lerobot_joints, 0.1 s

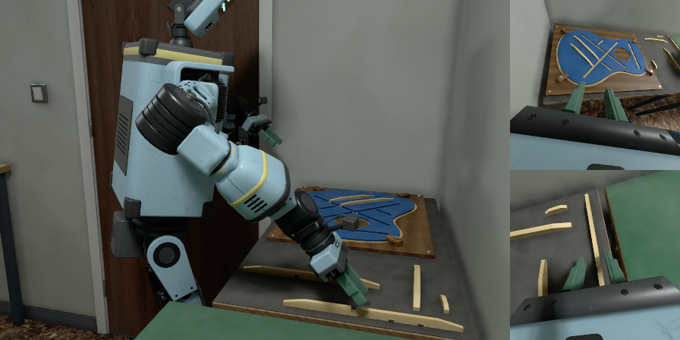R joints 93 122 -126 118 -164 32 84, 195 -653 898, 50 -41 -76, -63 -78 1, 36. L joints 23 32 -12 137 58 -80 172, 390 137 1060, 47 -66 -58, -82 -57 -1, 36. Torso joints 511. Base. Camera -332 -1341 1360, 39 89 -24, 92 -40 0
{"right_j1.pos": 92.5, "right_j2.pos": 121.7, "right_j3.pos": -126.4, "right_j4.pos": 118.3, "right_j5.pos": -164.3, "right_j6.pos": 31.9, "right_j7.pos": 84.1, "right_grip.pos": 33, "left_j1.pos": 23.1, "left_j2.pos": 31.8, "left_j3.pos": -11.8, "left_j4.pos": 136.8, "left_j5.pos": 58.4, "left_j6.pos": -80.2, "left_j7.pos": 172.0, "left_grip.pos": 33, "t1.pos": 511.5, "forward.pos": 0.0, "left.pos": 0.0, "turn_left.pos": 0.0}

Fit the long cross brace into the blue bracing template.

{"right_j1.pos": 93.9, "right_j2.pos": 121.5, "right_j3.pos": -127.4, "right_j4.pos": 117.6, "right_j5.pos": -165.0, "right_j6.pos": 31.7, "right_j7.pos": 84.2, "right_grip.pos": 28, "left_j1.pos": 23.1, "left_j2.pos": 31.8, "left_j3.pos": -11.8, "left_j4.pos": 136.8, "left_j5.pos": 58.4, "left_j6.pos": -80.2, "left_j7.pos": 172.0, "left_grip.pos": 33, "t1.pos": 511.4, "forward.pos": -0.3, "left.pos": 0.0, "turn_left.pos": 0.0}
